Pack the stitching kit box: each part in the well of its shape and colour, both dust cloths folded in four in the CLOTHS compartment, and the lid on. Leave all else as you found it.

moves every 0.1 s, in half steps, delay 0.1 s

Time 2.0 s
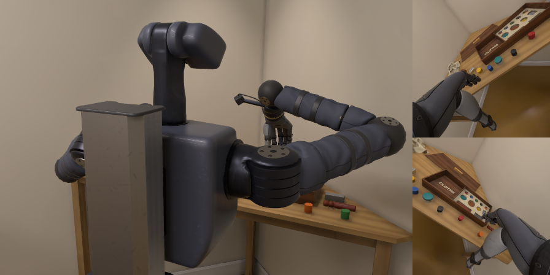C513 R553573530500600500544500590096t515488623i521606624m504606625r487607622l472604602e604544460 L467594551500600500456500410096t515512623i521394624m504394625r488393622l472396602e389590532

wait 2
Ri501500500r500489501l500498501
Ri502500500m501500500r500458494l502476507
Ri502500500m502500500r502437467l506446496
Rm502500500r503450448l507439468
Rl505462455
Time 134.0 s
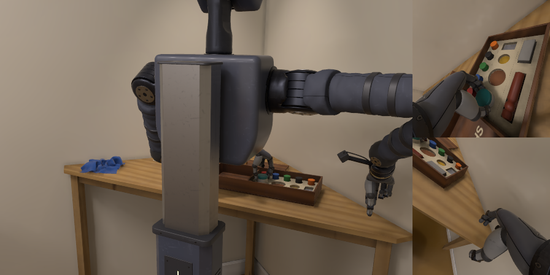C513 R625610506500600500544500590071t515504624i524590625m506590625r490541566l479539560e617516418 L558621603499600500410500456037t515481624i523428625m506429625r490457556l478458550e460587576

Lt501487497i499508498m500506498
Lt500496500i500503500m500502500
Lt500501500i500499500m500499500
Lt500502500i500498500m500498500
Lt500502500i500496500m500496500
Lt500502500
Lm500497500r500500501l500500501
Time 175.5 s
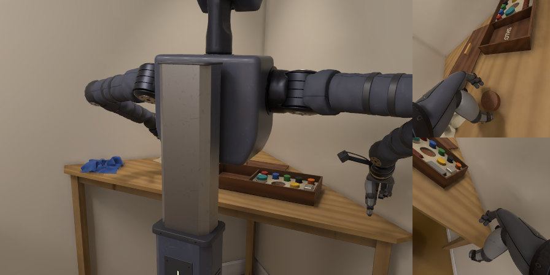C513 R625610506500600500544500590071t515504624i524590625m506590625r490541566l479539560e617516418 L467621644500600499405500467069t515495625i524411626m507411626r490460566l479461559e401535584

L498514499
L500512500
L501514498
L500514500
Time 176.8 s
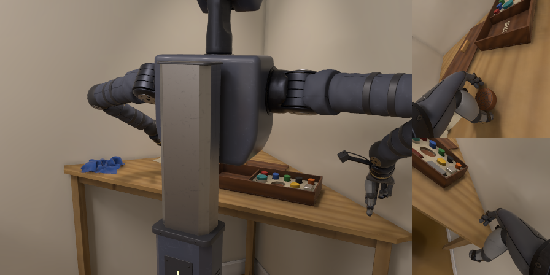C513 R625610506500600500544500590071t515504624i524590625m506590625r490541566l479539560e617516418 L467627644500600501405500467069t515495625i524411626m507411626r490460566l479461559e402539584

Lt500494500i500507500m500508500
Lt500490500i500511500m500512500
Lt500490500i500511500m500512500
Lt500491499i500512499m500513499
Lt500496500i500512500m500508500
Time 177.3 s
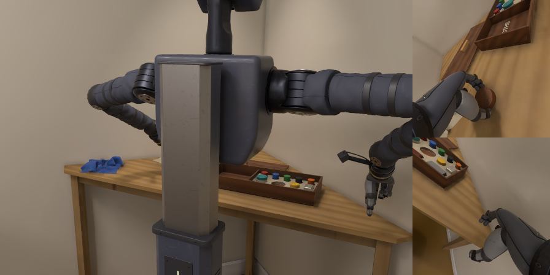C513 R625610506500600500544500590071t515504624i524590625m506590625r490541566l479539560e617516418 L467627644500600501405500467048t515487625i524423626m507424626r490460566l479461559e402539584

Li499502500m499502499r500500499
Lt501486498i499501499m499502498r500500497l500500497
Lt502479497i499503499m499504498
Lt501482497i499506498m500506498r500500497l501500497
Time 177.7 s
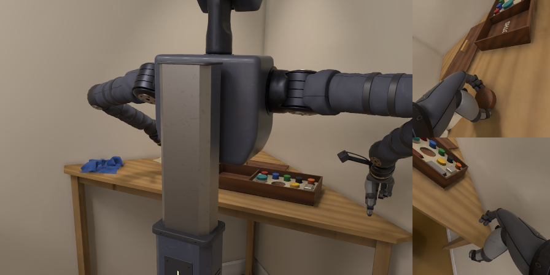C513 R625610506500600500544500590071t515504624i524590625m506590625r490541566l479539560e617516418 L467627644500600501405500467047t515486625i524423626m506424625r490460564l479461558e402539584

Lt501483497i499512498m500511497r500500497l501499498
Ll501499498
Lr500500497l500500498
Lt501482497m500510498l500500498
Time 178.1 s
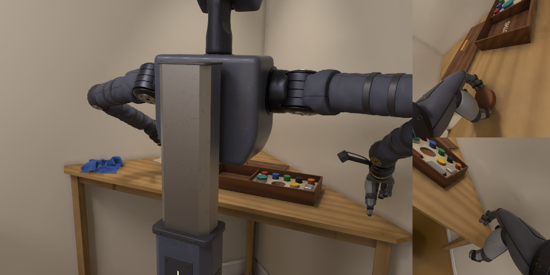C513 R625610506500600500544500590071t515504624i524590625m506590625r490541566l479539560e617516418 L467627644500600501405500467046t515486624i524424625m506425625r490460560l479460554e402539584

Li499510499m500509498r500499497l500500498
hold
L500496500r500499498l500499498
L500490500
L498478499
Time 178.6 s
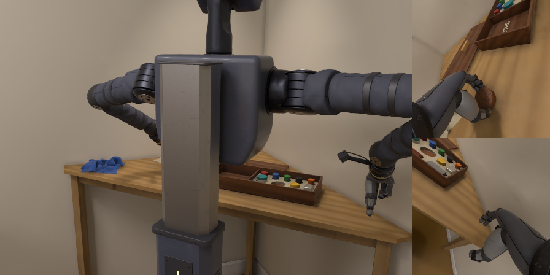C513 R625610506500600500544500590071t515504624i524590625m506590625r490541566l479539560e617516418 L467627644500600501405500467046t515486624i524424626m506425625r490459557l478459552e402538584

L498464499r499499499l500499499
L501450498
L502442501
L503442500i498510498r500498499
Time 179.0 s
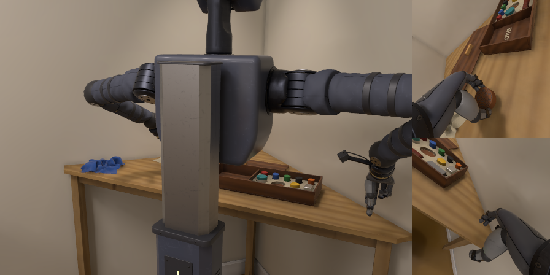C513 R625610506500600500544500590071t515504624i524590625m506590625r490541566l479539560e617516418 L467618644500600501405500467046t515486624i524424626m506425625r490458556l478458551e400535583

L504444498
L512452494
L525464489500502500500
L538478485500504500500
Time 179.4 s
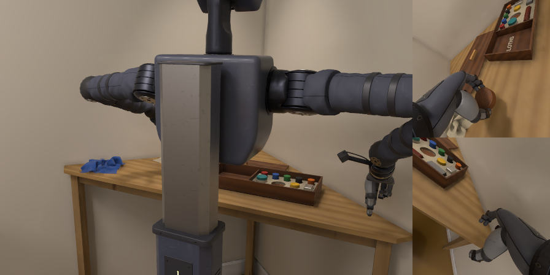C513 R625610506500600500544500590071t515504624i524590625m506590625r490541566l479539560e617516418 L469607643500600501405500467046t515486624i524425626m506425625r490457556l478458551e397531581

L548490481498504499500e511496513
L555496475498504499500e514500515
L556500474500504500500e514502515
L556502474500504500500
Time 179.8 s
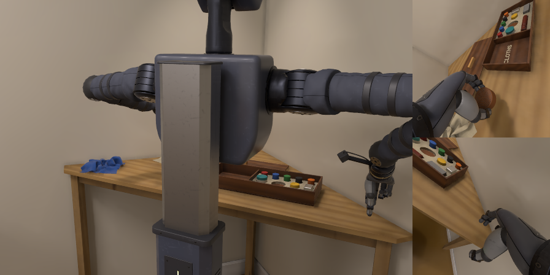C513 R625610506500600500544500590071t515504624i524590625m506590625r490541566l479539560e617516418 L479605638500600500404500470046t515486624i524425626m506425625r490457556l478458551e399531583

L556498476500504500500
L557498475500504500500
L556500476500504500500
L556500474500504500500
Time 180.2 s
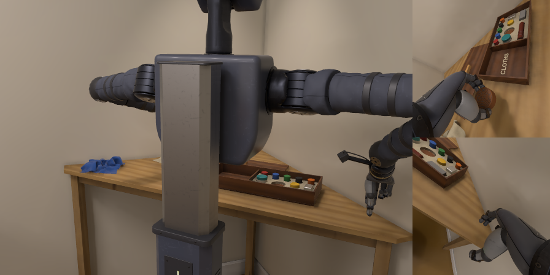C513 R625610506500600500544500590071t515504624i524590625m506590625r490541566l479539560e617516418 L493605632500600500404500474046t515486624i524425626m506425625r490457556l478458551e405533588

L556500474500504500500
L556500476500504500500
L556500476e534506524
L556498474500504500500e533504523
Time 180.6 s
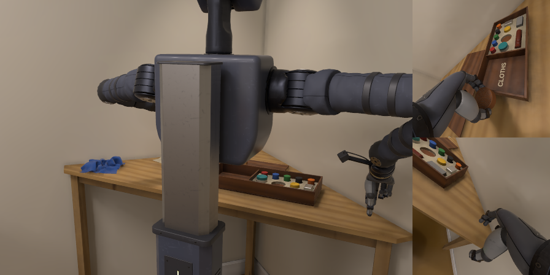C513 R625610506500600500544500590071t515504624i524590625m506590625r490541566l479539560e617516418 L504605627500600500403500476046t515486624i524425626m506425625r490457556l478458551e409534592

L556498474e534508522
L556500474500504500500e538510522
L556500474500504500500
L556500476501504498500
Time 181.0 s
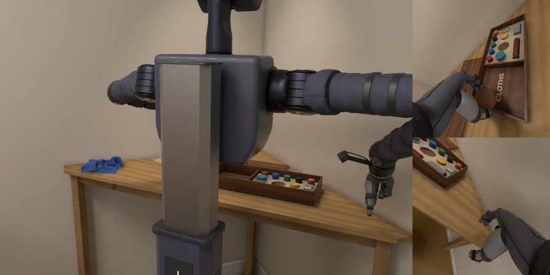C513 R625610506500600500544500590071t515504624i524590625m506590625r490541566l479539560e617516418 L516605621500600500402500479046t515486624i524425626m506425625r490457556l478458551e417536597

L556498476500504497500
L555500475500504500500
L556500474500504500500t500482497
L557500475500504500500
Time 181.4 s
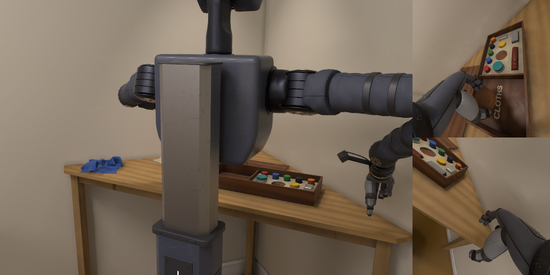C513 R625610506500600500544500590071t515504624i524590625m506590625r490541566l479539560e617516418 L530605615500600500402500482046t515486624i524425626m506425625r490457556l478458551e429540602

L556498476500504500500
L555500475500504500500e548504515
L556500474500504500500
L557498475501504498500
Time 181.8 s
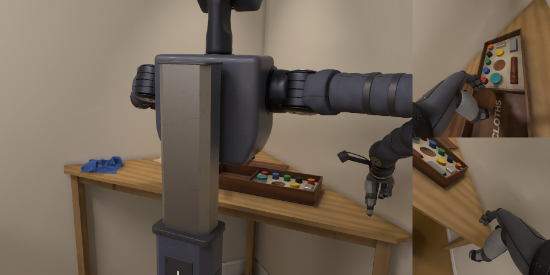C513 R625610506500600500544500590071t515504624i524590625m506590625r490541566l479539560e617516418 L541605610500600500401500485046t514486624i524425625m506425625r490457556l478458551e437541604

L556498476501504498500
L555500475500504500500
L555500475500504500500
L555500475500504500500
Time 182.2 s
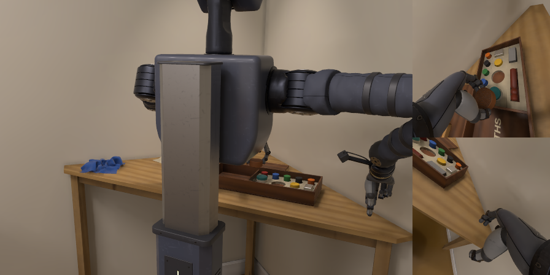C513 R625610506500600500544500590071t515504624i524590625m506590625r490541566l479539560e617516418 L555605604500600500401500488046t514486624i524425625m506425625r490457556l478458551e452544606

L556498474500504500500
L556498474e556500501
L555500475501504498500
L550506479
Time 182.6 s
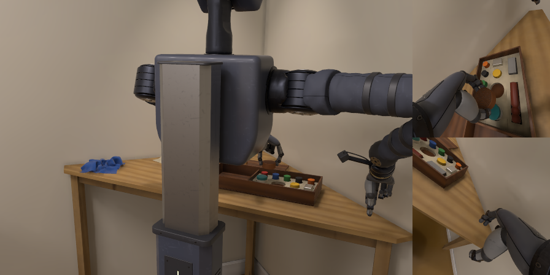C513 R625610506500600500544500590071t515504624i524590625m506590625r490541566l479539560e617516418 L566605598500600500400500491046t514486624i524425625m506425625r490457556l478458551e462545606

L543516481500504500500
L529524487
L516532492t502481497
L505532496
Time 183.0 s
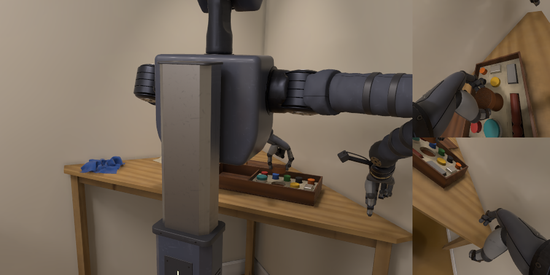C513 R626610506500600500544500590071t515504624i524590625m506590625r490541566l479539560e617516418 L575610595500600500400500493046t514486624i524425625m506425625r490457556l478458551e472548604

L501524498
L499512502
L500504500
L500500500
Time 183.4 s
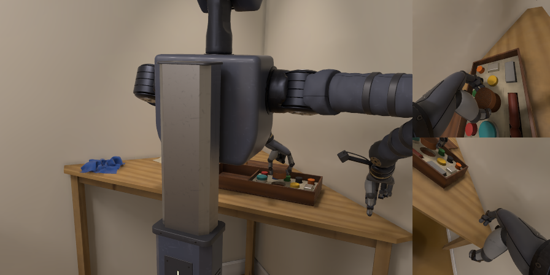C513 R625610506500600500544500590071t515504624i524590625m506590625r490541566l479539560e617516418 L575613595500600500400500493046t514486624i524425625m506425625r490457556l478458551e472550603

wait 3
L500502500
L498504499
L497504500
L497506500
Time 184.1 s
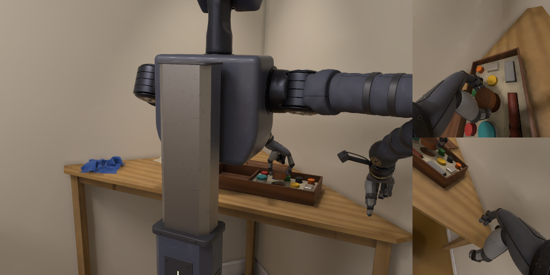C513 R625610506500600500544500590071t515504624i524590625m506590625r490541566l479539560e617516418 L575614595500600500400500493046t514486624i524425625m506425625r490457556l478458551e472551603

L497508500
L497510500
L497510500
L498510499
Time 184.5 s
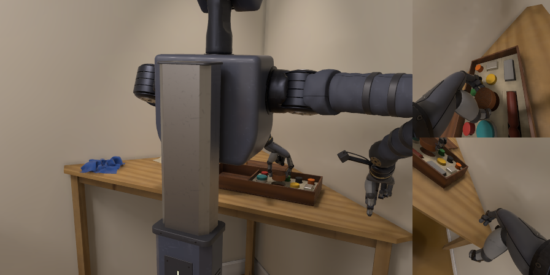C513 R625610506500600500544500590071t515504624i524590625m506590625r490541566l479539560e617516418 L574616595500600500400500493046t514486624i524425625m506425625r490457556l478458551e472552603

L500510500
L500510500
L500508500
L500508500
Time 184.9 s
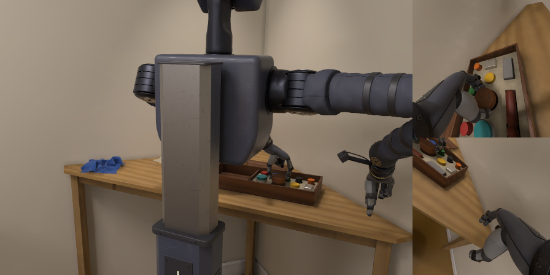C513 R625610506500600500544500590071t515504624i524590625m506590625r490541566l479539560e617516418 L574618595500600500400500493046t514486624i524425625m506425625r490457556l478458551e472553602

L500510500
L500510500t503481497
L500508500
L500508500
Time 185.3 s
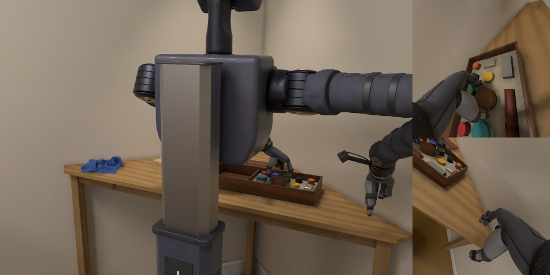C513 R625610506500600500544500590071t515504624i524590625m506590625r490541566l479539560e617516418 L574620595500600500400500493046t515486624i524425625m506426625r490457556l478458551e472554602

L500508500
L498506499
L498504499
L500502500
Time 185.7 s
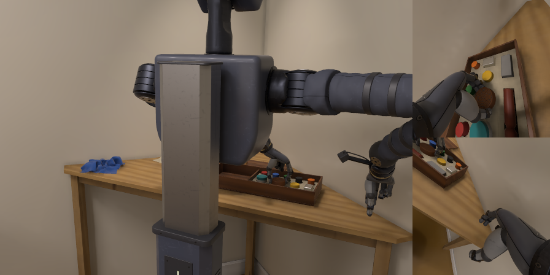C513 R625610506500600500544500590071t515504624i524590625m506590625r490541566l479539560e617516418 L574622595500600500400500493046t516486624i524425625m506426625r490457556l478458551e472555601

hold
Lt501481497
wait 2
Lt500491499i499505499m500504499
Lt501500500i500501500m500501500
Lt500501500i500499500m500498500
Lt500502500i500497500m500497500
Lt500503500i500496500m500496500
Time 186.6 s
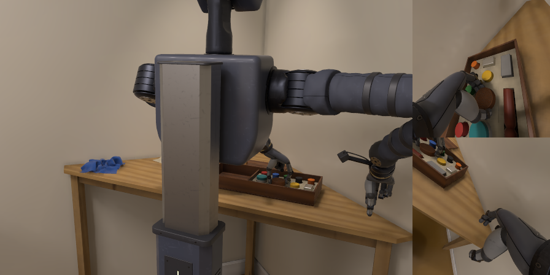C513 R625610506500600500544500590071t515504624i524590625m506590625r490541566l479539560e617516418 L574622595500600500400500493049t516488624i524424626m506425626r490457556l478458551e472555601

hold
Lt499500500i500497500m500496500r500502502l500501502
Lt500498500r500501504l500501503
Lr500502507l501502506
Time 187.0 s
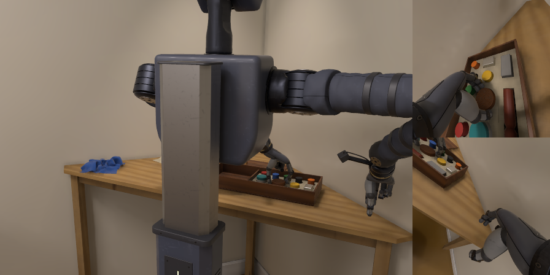C513 R625610506500600500544500590071t515504624i524590625m506590625r490541566l479539560e617516418 L574622595500600500400500493056t515490624i524419626m506420626r490458557l478459552e472555601

Lt500498500l500501504
Lr500500504l500500503
Lr500500502l500500502
Lr500500502
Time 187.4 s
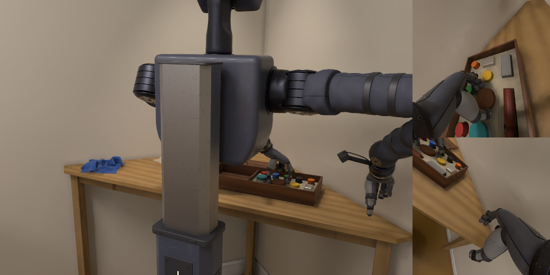C513 R625610506500600500544500590071t515504624i524590625m506590625r490541566l479539560e617516418 L574622595500600500400500493055t515488624i524419625m506419626r490459564l478460558e472555601

hold
Lr500501501l501500501
R498498503t500501500i500499500m500499500 L500498500r500501501
R497496508500498500500 L500492500
R494492518500496500500t500504500i500499500 L500480500l500501501e500484507
R491488530500494500500t500510500i500495500m500495499r500500498l500500498 L500468500
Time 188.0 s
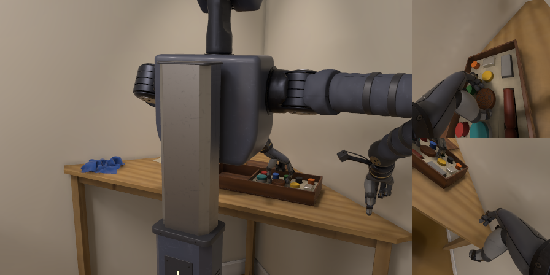C513 R625609507500600500543500590070t515504624i524589625m506589625r490541566l479539560e618516418 L574621595500600500400500493055t515488624i524419625m506419626r490460566l479460559e472554601

R487484542500492500500t500502500i500499500m500499500r500499500l500501500 L497458500
R487482550500490500500t500507500i500495500m500495500r500500499l500500499 L497450500
R484478553500490500500t500501500r500500501l500500501 L493450503
R484478553500490500500t500505500i500497500m500498500 L486456502
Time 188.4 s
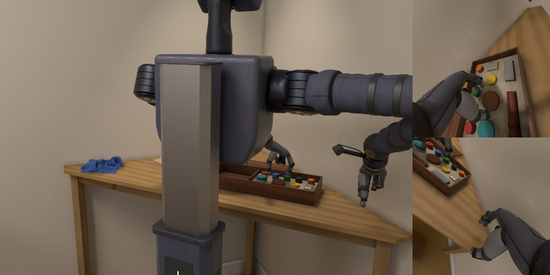C513 R623606516500600500538500592061t515510624i524586625m506586625r490540565l479539559e623517424 L574612595500600500400500493054t515488624i524419625m506419626r490460566l478461560e471550604

R483478554500490500500t500510499i499495500m500495499r500500498l500500498 L476462503500498500500t500497500i500502500m500502500
R482480553500488500500t500501500i500499500m500499500r500500501l501500500 L467470506500496500500t500492500i500504500m500504499r500499498l501499498
R477482550500490500500t500505500i500496500m500496500r500500499l500500499 L457478509497494500500t500497500i500501500m500502500r500499500l501500500
R473484547501492498500t500497501i500498500r500500501l500500502 L451484510497494500500t500501500r500500501e454484506
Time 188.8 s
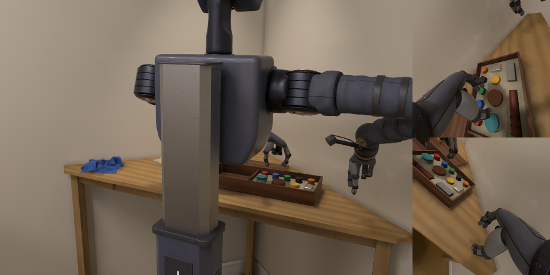C513 R619602528500600500530500595048t515518624i523581625m506581625r490540565l479539558e630520433 L569604595500600501400500491050t515485624i524420626m506420625r490460565l479461559e466546606

R467484546501494498500t500503500m500499500l500500501 L449488510500494500500t500502500i500501500
R461486544500494500500t500498500i500499500m500499500 L446488510500494500500i500501500
R458490541t500502500i500499500 L446488510500494500500t500497500m500502500
R458490541500496500500t500499500i500498500m500498500 L446488510500494500500t500492499i500503499m500504499r500500498l500500499
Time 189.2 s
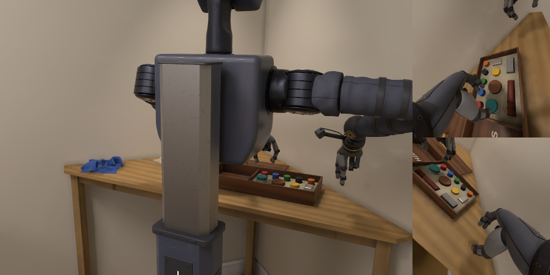C513 R612598538500600500525500597046t515518624i523579625m506579625r490540566l479539559e635523444 L558601598501600500401501486049t515485624i524421626m506421626r490460566l479461559e454543606

R458490541500494500500t500502500i500499500m500499500 L446490510499494502500t500498500i500502500m500501500r500499500l499500500
R456490540t500507499i500497500m500497500r500500499l500500499 L446490510499494502500t500501500m500501500r500500501
R456490540502496501500t500502500i500499500m500499500r500500501l501500500 L447488509500494500500t500502500i500501500r500500501l500500501
R456490540502494501500t500506499i500496499m500496499r500500499l500500499e512506565 L447488509500494500500t500501500i500501500
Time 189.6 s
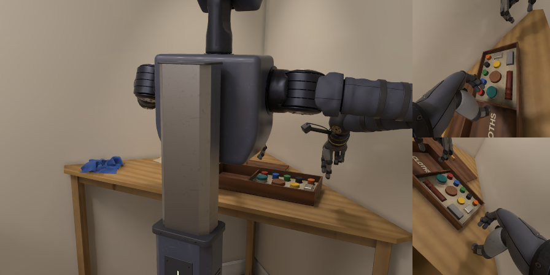C513 R603596547500600499522501598042t515520624i523577625m506577625r490540566l479539559e640526457 L546598600500600500402500482043t515481624i524423625m506423625r490460566l478461559e442541605

R456492540500494500500t500497500i500499500m500498500r500500501l500500501 L446488510499494502500t500498500i500501500m500501500l501500500
R458490541 L447488512499494502500t500493499i500503500m500503499r500500498l501500498
R458490541500496500500t500497501i500500501 L447488512500494500500t500498500i500501500m500501500r500500499l501500500e449478486
R458490541500494500500i500499500 L447488509500494500500t500493499i500504499m500504499r500500499l500500499
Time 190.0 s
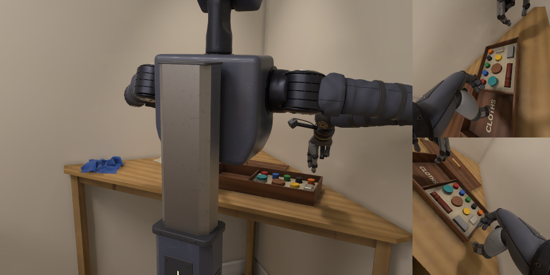C513 R592594557500600500518500598040t515520624i523575625m506574625r490540566l479539560e642528476 L533595603500600500403500477038t515478624i524426625m506425625r490460565l479461559e427537602

R459490540t500502500m500499500 L447488509500494500500t500500501i500501500m501500500r500500501l500500501
R458490539500496500500t500508499i500496499m500496500r500500498l500500498e492502570 L447488509500494500500t500495500i500503500m500503500r500500499l500500499
R456490540500494500500t500502500i500499500m500500501r500500499l500500499e489498571 L446488510499494502500t500501500i500499500m500500501r500500501l500500501
R456490540t500507499i500496500m500498500r500500499e488498568 L446488510499494502500t500503500i500500501
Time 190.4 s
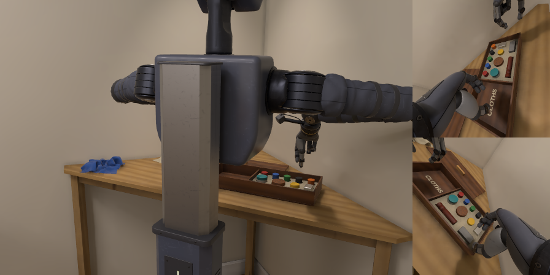C513 R583592566500600499514501599033t515524624i523572625m506572625r490540565l479539559e641529492 L521593605500600500404500472032t515475624i524428625m506427625r490460565l479461559e416533597

R460492538501496498500t500498500i500499500m500499500r500500501l500500501 L449488510500496500500t500503500i500500501m500501500
R464492536501496498500m500499500 L454490509500496500500i500501500
R471494526502496501500i500501500 L467492506500496500500m500501500
R481496516 L478496504
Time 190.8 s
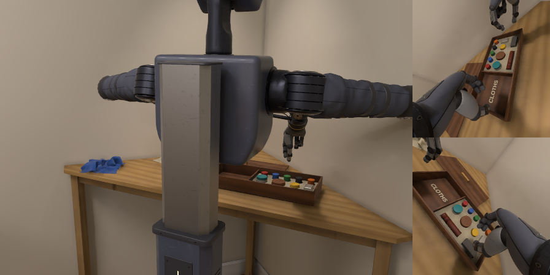C513 R576590574501600500512500599032t515524624i523571625m506572625r490540566l478539559e638530502 L511591607500600500405500469035t515478624i524428626m506428625r490460566l479461560e409531592

R491498509 L489498502499498502500
R498498503500500500500
L500500500500500500500
L500500500
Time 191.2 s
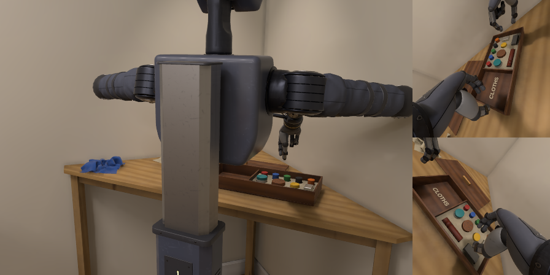C513 R573590576500600500511500599034t515523624i523571625m506572625r490540566l478539560e637530506 L508590608500600500405500467034t515478624i524428625m506428625r490460566l479461560e406530590

hold
Re501512496
Re498538489
Re493560485
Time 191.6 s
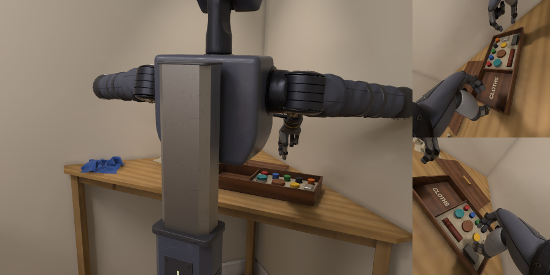C513 R573590576500600500510500599034t515523624i523571625m506572625r490540566l478539560e637531505 L508590608500600500405500468034t515478624i524428625m506428625r490460566l479461560e406530590

Re492564484
Re489564485
Re483564486
Re480564486
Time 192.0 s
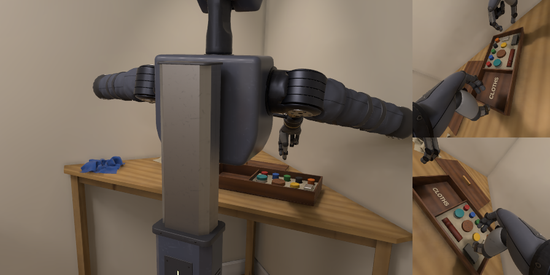C513 R573590576500600500510500599034t515523624i523571625m506572625r490540566l478539560e634548501 L508590608500600500405500468034t515478624i524428625m506428625r490460566l479461560e406530590

Re478564487
Re472566487
Re467566488
Re464566489
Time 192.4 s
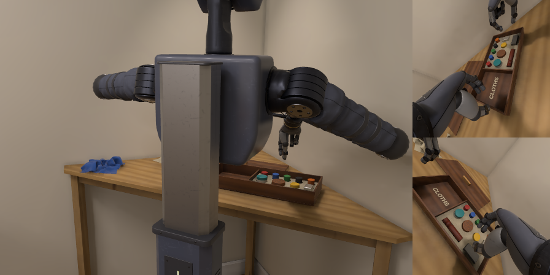C513 R573590576500600500510500599034t515523624i523571625m506572625r490540566l478539560e630558499 L508590608500600500405500468034t515478624i524428625m506428625r490460566l479461560e406530590

Re458564490
Re454564492
Re462546495
hold
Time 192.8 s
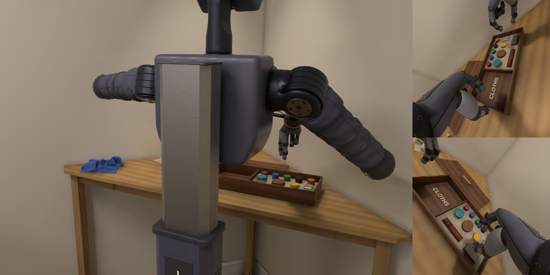C513 R573590576499600500510500599034t515523624i523571625m506572625r490540566l478539560e621573497 L508590608500600500405500468034t515478624i524428625m506428625r490460566l479461560e406530590

hold
hold
hold
hold
R500500500 Le498516496
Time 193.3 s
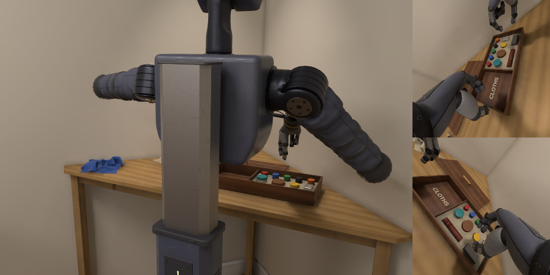C513 R573590576500600500510500599034t515523624i523571625m506572625r490540566l478539560e619575496 L508590608500600500405500468034t515478624i524428625m506428625r490460566l479461560e406530590

Le499536492
Le497536490
Le501536491
Le500538490
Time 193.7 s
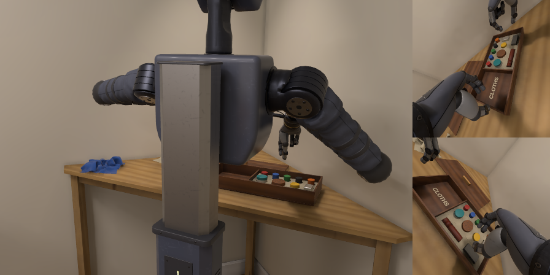C513 R573590576500600500510500599034t515523624i523571625m506572625r490540566l478539560e619575496 L508590608500600500405500467034t515478624i524428625m506428625r490460566l479461560e406535589

Le503538490
Le504540488
Le507544487
Le508546486
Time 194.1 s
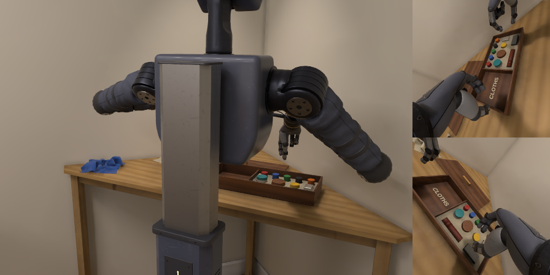C513 R573590576500600500510500599034t515523624i523571625m506572625r490540566l478539560e619575496 L508590608500600500405500467034t515478624i524428625m506428625r490460566l479461560e406544586

Le510548485
Le513550485
L501500498e516554482
Le522558479
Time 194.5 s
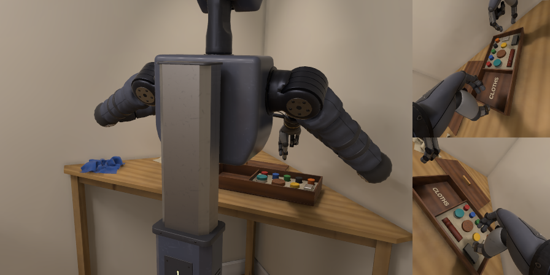C513 R573590576500600500510500599034t515523624i523571625m506572625r490540566l478539560e619575497 L508590608500600500405500467034t515478624i524428625m506428625r490460566l479461560e409558582

Le525558479
hold
Le508514496
hold
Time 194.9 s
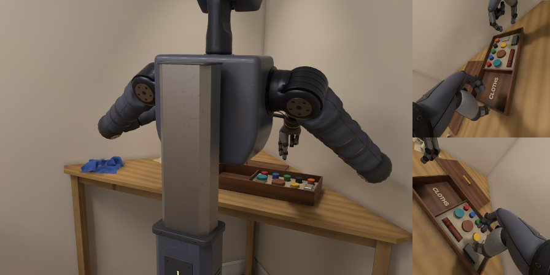C513 R573590576500600500510500599034t515523624i523571625m506572625r490540566l478539560e619575496 L508590608500600500406500467034t515478624i524428625m506428625r490460566l479461560e412565579

hold
hold
B500500502
B500500507
B500500514
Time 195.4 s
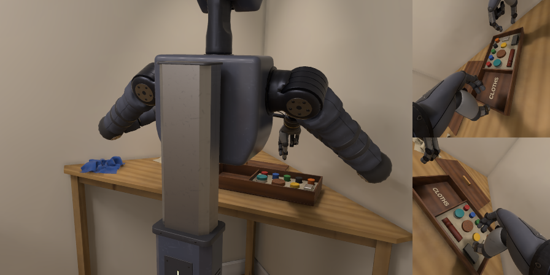C513 R573590576500600500510500599034t515523624i523571625m506572625r490540566l478539560e619575497 L508590608500600500406500467034t515478624i524428625m506428625r490460566l479461560e412566578

B500500521
L497500500 B500500528
B500500534
B500500540
